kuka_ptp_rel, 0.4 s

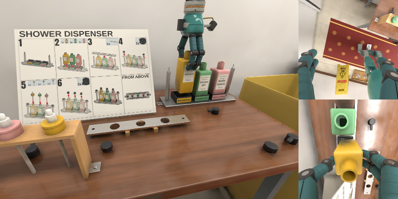R joints 85 67 -73 69 -84 86 33, 559 -376 159, 1 1 -100, -98 20 -1, 46, tips 0 -31 145, 12 32 146, -12 32 146. L joints 65 93 -21 111 -69 116 -47, 343 380 352, 0 0 -100, 0 -100 0, 126, tips 0 75 145, 12 -74 147, -12 -74 147. Torso joints 480. Base. Head -27 27. Camera 190 -42 264, 79 -40 -45, -45 -89 0

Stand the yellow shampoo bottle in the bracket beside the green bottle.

R: PTP_REL {A1 -0.31, A2 -1.76, A3 -0.17, A4 -3.46, A5 -0.10, A6 -0.34, A7 0.89}
R: GRIP(31.2)
